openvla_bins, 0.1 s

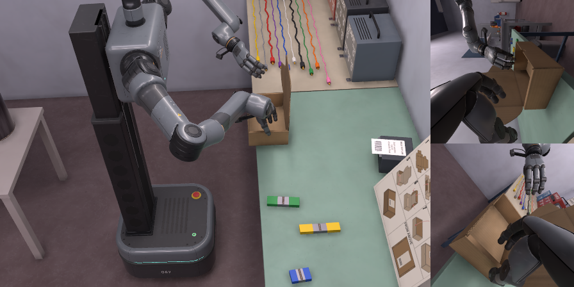R 197 -65 1906, 33 67 66, 1 -70 71, 46, tips 17 15 123, 26 78 125, 6 77 124, -15 77 121. L 180 -300 2074, 85 48 23, 4 -49 87, 60, tips 17 -9 123, 27 -84 125, 6 -85 125, -16 -85 121. Base. Camera 2181, -7 -72 -69

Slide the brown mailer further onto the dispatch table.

128 136 134 128 128 128 89 128 128 128 128 128 128 128 128 128 128 128 128 128 128 128 128 128 128 160 128 128 128 128 128 128 128 128 128 128 128 128 128 128 128
